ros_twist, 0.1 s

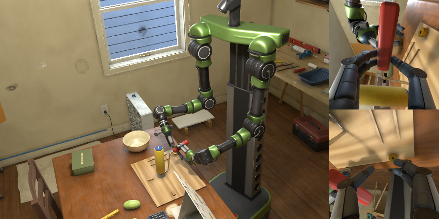R 390 -199 855, -7 32 -94, -48 -84 -25, 42, tips 0 -30 145, 12 29 147, -12 29 147. L 426 -106 894, 2 -100 3, 0 -3 -100, 23, tips 0 20 144, 12 -20 146, -12 -20 146. Base. Camera 1495 1147 2166, -54 -67 -51, -75 66 -8

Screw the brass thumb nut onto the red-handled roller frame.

right_twist: {linear: {x: -0.041, y: 0.003, z: -0.069}, angular: {x: -0.67, y: -0.28, z: 0.50}}
right_gripper: {position: 0.042}
right_thumb: {thumb_x: 0.000, thumb_y: 0.000, thumb_z: 0.000}
right_index: {index_x: 0.000, index_y: 0.000, index_z: 0.000}
right_middle: {middle_x: 0.000, middle_y: 0.000, middle_z: 0.000}
left_twist: {linear: {x: 0.000, y: 0.000, z: 0.000}, angular: {x: 0.00, y: 0.00, z: 0.00}}
left_gripper: {position: 0.009}
left_thumb: {thumb_x: 0.000, thumb_y: 0.000, thumb_z: 0.000}
left_index: {index_x: 0.000, index_y: 0.000, index_z: 0.000}
left_middle: {middle_x: 0.000, middle_y: 0.000, middle_z: 0.000}
cmd_vel: {linear: {x: 0.000, y: 0.000}, angular: {z: 0.00}}
